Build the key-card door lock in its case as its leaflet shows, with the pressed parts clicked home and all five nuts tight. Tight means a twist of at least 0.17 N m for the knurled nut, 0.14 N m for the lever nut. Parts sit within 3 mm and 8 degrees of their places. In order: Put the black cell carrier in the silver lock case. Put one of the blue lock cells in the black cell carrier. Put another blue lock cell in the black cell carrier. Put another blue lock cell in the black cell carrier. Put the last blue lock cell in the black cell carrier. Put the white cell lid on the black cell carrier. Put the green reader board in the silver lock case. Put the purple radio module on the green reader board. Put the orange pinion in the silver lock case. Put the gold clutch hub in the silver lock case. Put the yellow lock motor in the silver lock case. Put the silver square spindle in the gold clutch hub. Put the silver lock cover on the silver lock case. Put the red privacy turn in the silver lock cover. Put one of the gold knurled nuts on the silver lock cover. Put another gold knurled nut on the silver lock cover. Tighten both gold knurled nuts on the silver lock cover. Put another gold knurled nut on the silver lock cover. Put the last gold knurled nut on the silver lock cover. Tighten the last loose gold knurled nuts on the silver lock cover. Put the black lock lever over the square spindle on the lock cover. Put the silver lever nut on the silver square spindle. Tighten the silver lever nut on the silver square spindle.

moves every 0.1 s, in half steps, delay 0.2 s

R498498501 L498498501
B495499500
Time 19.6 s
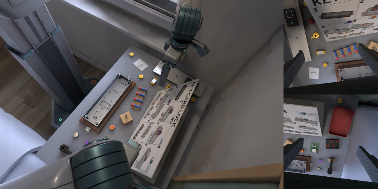C563 R490630253500600500447500415128e409578233 L537651353500600500447500415128e547586438

B482497500
B467494501
B458492501
B459493500
B469495500
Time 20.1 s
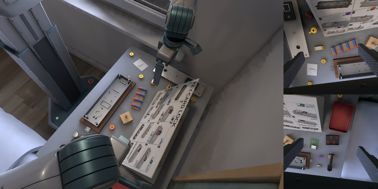C563 R482631257499600500447500415128e402578236 L529651357499600500447500415128e540586441

B485497500
R519508496
L514508496
hold
hold
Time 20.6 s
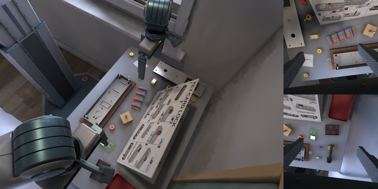C563 R471630261500600500447500415128e390578241 L518651361500600500447500415128e527586445

hold
hold
hold
hold
hold
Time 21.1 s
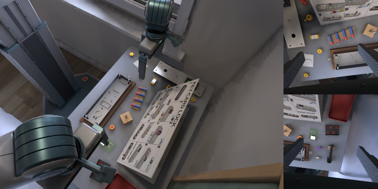C563 R470630262500600500447500415128e390578240 L517650361500600500447500415128e528586446

hold
hold
hold
R495532503500520500493 L498462501
R494572501500542500482 L499432498
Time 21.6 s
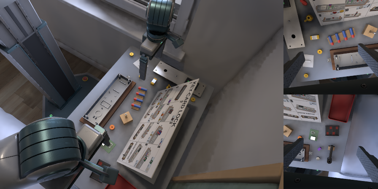C563 R471630261500600500447500415128e390578241 L518650361500600500447500415128e528586445

R489616502500568500500 L493432492
R487640501500584500490 L486458488
R486654504500592500500 L486482488
R484660505499594498489e479588547
R485662502497596499500e480590553 L497498499
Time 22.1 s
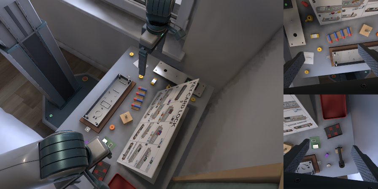C563 R470651261499600501417500444100e387587244 L517641360500600500447500415128e530583443

R483662503497596499489
R485658502497596499500
R486652504499590498497
R488630503499572498500
R491600501497550499500
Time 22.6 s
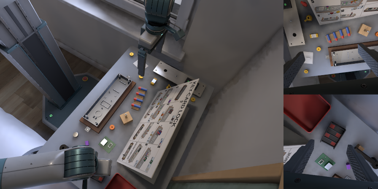C563 R467686262499600501401499513075e383605255 L516640359500600500447500415128e530583442

R496558500496526498500
hold
R498506501
hold
R498498501500500500500 L498498501
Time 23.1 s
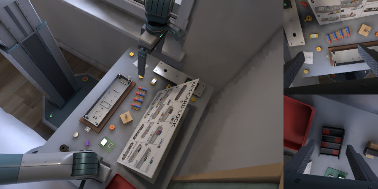C563 R465703262499600500409499541075e383614263 L516640359500600500447500415128e530583442

hold
hold
hold
L497496502
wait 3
R498518501500500500497
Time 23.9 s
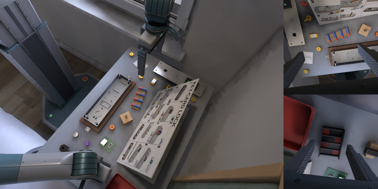C563 R465703262500600500409500541075e383614263 L516640359500600500447500415128e530583442

R498536501
R497538502
R498524501
hold
R498502501499500498478
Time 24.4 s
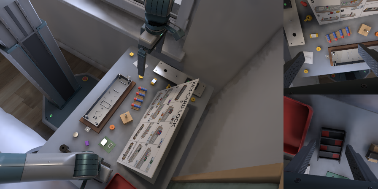C563 R465709262499600500409499541072e384616264 L516640359500600500447500415128e530583442

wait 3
R498498501500500500491
hold
R499494503
R500470516500494500500e500500500
R503446537500486500500
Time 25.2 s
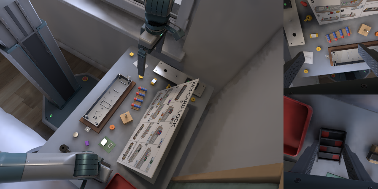C563 R465709262500600500409500541057e383616265 L516640359500600500447500415128e530583442

R510436580500470500500
R516444618500454500500
R520452644501444502500
R520456653501440502500
R522458656501440502500e557516534
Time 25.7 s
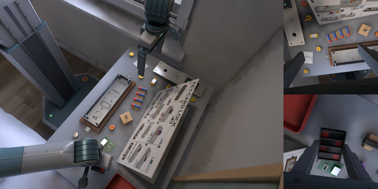C563 R467700273501600500404501527057e383616264 L516640359500600500447500415128e530582442

R521462657501440502500
R522468659501438502500
R522472659500438500500
R520478660502438499500e579516560
R520484660502438499500e583516570
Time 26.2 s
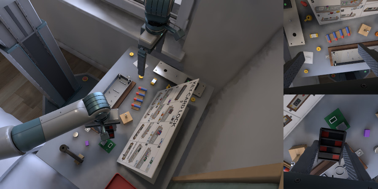C563 R472692307500600500402500481057e395619271 L516640359500600500447500415128e530582442

R520490660501438502500e587514576 L498498501
R522494659500438500500e591508583
R522496656500438500500e589504587
R519498651502440499500e581500589
R514506622502452499500e562500577
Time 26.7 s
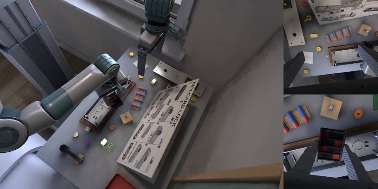C563 R477689342500600500422499438057e414622286 L516640359500600500447500415128e530583442

R510514587502466499500
R504512546502482499500
hold
R499500505
hold
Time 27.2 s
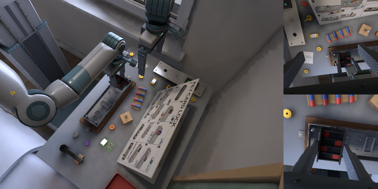C563 R481691366500600500446500416057e426622301 L516640359500600500447500415128e530583442

hold
hold
hold
R496498498
hold
hold
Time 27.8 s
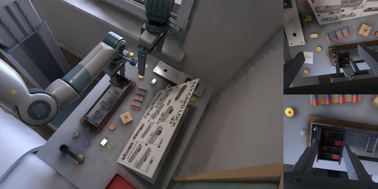C563 R481691367500600500447500415057e426622302 L516640359500600500447500415128e530583442

hold
hold
R497506499
R496514498
R496524498
R496526498
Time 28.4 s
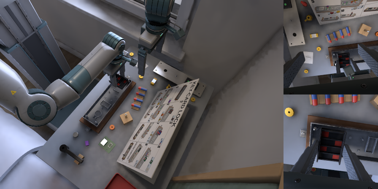C563 R481691367500600500447500415057e426622302 L516640359500600500447500415128e530583442

R497518499
hold
hold
hold
R500502500
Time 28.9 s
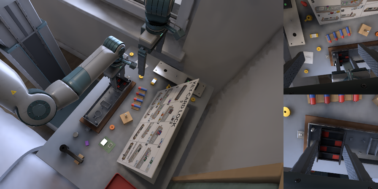C563 R480696367500600500447500415057e425623302 L516640359500600500447500415128e530583442

R500508500
R500514500
R499514498
R497510499
hold
hold
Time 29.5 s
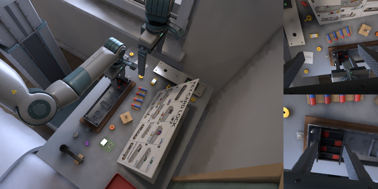C563 R481698367500600500447500415057e425623303 L516640359500600500447500415128e530583442

hold
R497508499
R497518499
R497526499
R497526499
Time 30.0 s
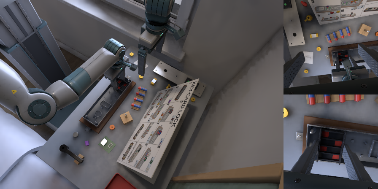C563 R480700367500600500447500415057e425624303 L516640359500600500447500415128e530583442

R497518499
hold
hold
hold
R499502498
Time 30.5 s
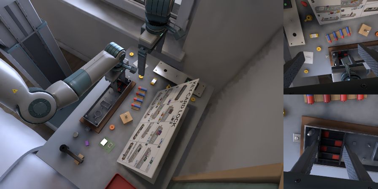C563 R480704367500600500447500415057e424625304 L516640359500600500447500415128e530583442

R499504498
R497504499e498504508
R498502501500500500514
R498502501500500500507
hold
hold
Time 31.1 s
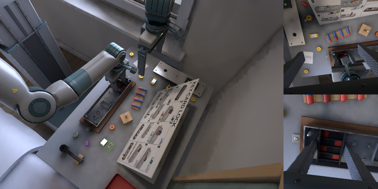C563 R480705366500600500447500415065e424625305 L516640359500600500447500415128e530582442

hold
R498498501
R499490498
R498462492
R496434477500500500496
R486436434500502500500e486480434
R478456388500504500497e463478406 L496504498500504500490
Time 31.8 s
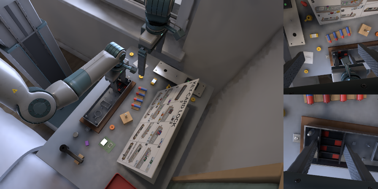C563 R481703366500600500447500415064e424625304 L516640359500600500447500415128e530582442

R472480354500506500500e442476390 L490534492500524500500
R470492339500506500496e433470386 L484574484500550500477
R469500337500506500500e430466393 L475618478500578500500
R469504337500506500496e428462401 L470646473500596500484
R471508336500506500500e428460410 L468660473499606498500
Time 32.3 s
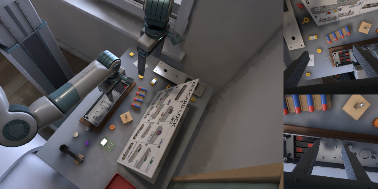C563 R477694343500600500445500417053e416619284 L515646358500600500437500423103e529584441

R471510336500506500497e429460419 L467666471499610498485
R472514338500506500500 L467666471497612499500
R472520350500506500500 L469660472497608499495
R478534388 L475636478497586499500
R486546429498504501500 L484606484499560498500e474532460
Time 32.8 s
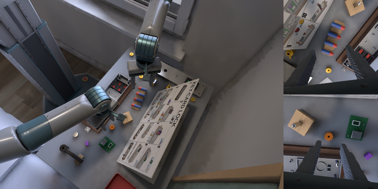C563 R470696307500600500441500419046e399611264 L509680352499600501401499490072e523595433

R493538469 L491564493499534498500e485518474
R497520490 Le493506488
R499504498 L498506501497504499500
hold
hold
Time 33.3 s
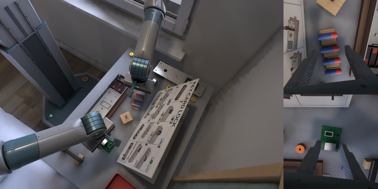C563 R468704291499600500439500421046e393609260 L506702348500600501406499533067e518602425

L501516502500498500497
L504532502
L504532502
L501520502
hold
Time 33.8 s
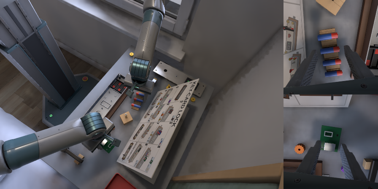C563 R467704291500600500439500421046e393609260 L506704348500600500406500533064e517603425

L498502501499500498481
hold
hold
hold
L498494504500498500495
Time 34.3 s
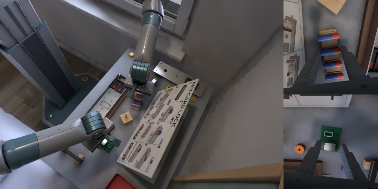C563 R468704291500600500439500421046e393609260 L506707348500600500406500533049e516604425

L489468509500488500500
L475438517500472500500
L450420534500442500500e496514556
L427420553501412502500e481534569
L409434565501392502500
L403446569500382500500
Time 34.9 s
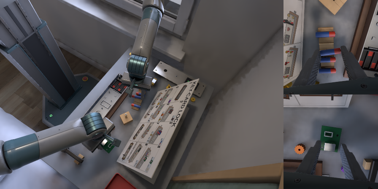C563 R468704291500600500439500421046e393609260 L503699351500600500402500517049e517603430

L402466570500380500500
L405484568501384502500
L420502557503404501500e448548545
L439514543503428501500e460534531
L464514526502458499500e475520517
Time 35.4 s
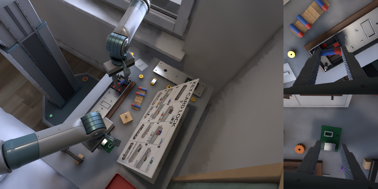C563 R467704291500600500439500421046e393609260 L484688363500600499417500444049e507616446

L482510513500480500500e487510510
hold
hold
hold
L499510503
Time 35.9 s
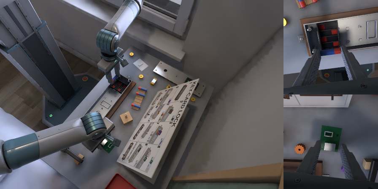C563 R468704291500600500439500421046e394609260 L475690370500600500447500415049e501620451

L501524502
L501536502
L500540500
L500528500
L498514501
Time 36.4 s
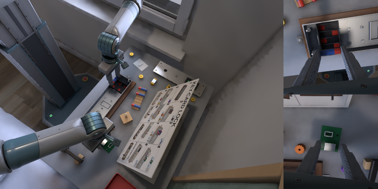C563 R468704291500600500439500421046e394609260 L475695370500600500447500415049e500621451

hold
hold
hold
L500500500
L500504500
L500510500
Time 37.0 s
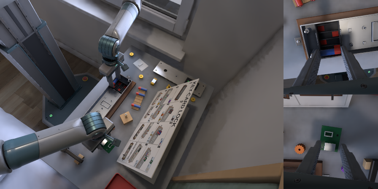C563 R468704291500600500439500421046e394609260 L475698370500600500447500415049e499622451

L498514501
L498518501
L498518501
hold
hold
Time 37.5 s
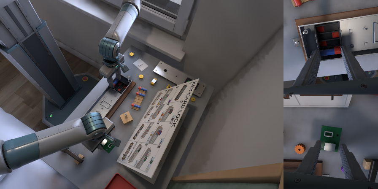C563 R468704291500600500439500421046e394609260 L475701370500600500447500415049e498623451

hold
hold
L499500503500500500514
L499500503500500500505
L498500501
hold
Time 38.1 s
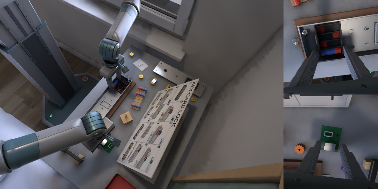C563 R468704291500600500439500421046e394609260 L475702370500600500447500415063e498623451

hold
hold
hold
L500498500
L500492500
L500480500
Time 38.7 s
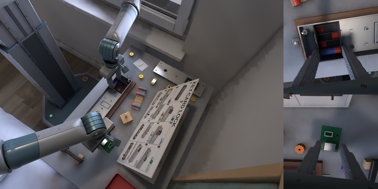C563 R468704291500600500439500421046e394609260 L475702370500600500447500415054e498623451

L502468499500504500505
L514466485500522500500
L531474466500544500500
L552486442500574500500e558454433
L570494422500596500504
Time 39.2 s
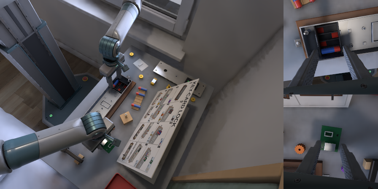C563 R468704291500600500439500421046e394609260 L476698369500600500444500417059e500622450

L581498413500610500500
L583500409500616500503
L583502412500616500500
L579504417500610500500
L561518434498586501500
